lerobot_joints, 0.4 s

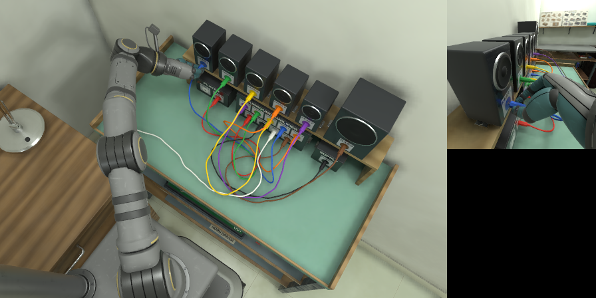R joints -47 60 -7 50 127 -84 -13, 584 253 176, 72 -11 -69, -10 -99 5, 0, tips 11 31 103, 13 49 105, 6 38 53. Torso joints 590. Base. Camera 111 -148 1062, 32 21 -92, 56 -83 0
{"j1.pos": -46.8, "j2.pos": 60.0, "j3.pos": -6.6, "j4.pos": 50.0, "j5.pos": 127.2, "j6.pos": -83.7, "j7.pos": -12.9, "grip.pos": 0, "thumb_x.pos": 10.9, "thumb_y.pos": 31.3, "thumb_z.pos": 103.2, "index_x.pos": 13.3, "index_y.pos": 49.5, "index_z.pos": 105.2, "middle_x.pos": 5.6, "middle_y.pos": 37.5, "middle_z.pos": 53.2, "t1.pos": 589.6, "forward.pos": 0.0, "left.pos": 0.0, "turn_left.pos": 0.0}

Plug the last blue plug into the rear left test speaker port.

{"j1.pos": -45.4, "j2.pos": 65.6, "j3.pos": -6.4, "j4.pos": 39.7, "j5.pos": 127.7, "j6.pos": -86.8, "j7.pos": -16.3, "grip.pos": 0, "thumb_x.pos": 15.3, "thumb_y.pos": 53.1, "thumb_z.pos": 93.4, "index_x.pos": 17.7, "index_y.pos": 25.4, "index_z.pos": 93.8, "middle_x.pos": 5.6, "middle_y.pos": 37.5, "middle_z.pos": 53.4, "t1.pos": 589.5, "forward.pos": 0.2, "left.pos": 0.0, "turn_left.pos": 0.0}
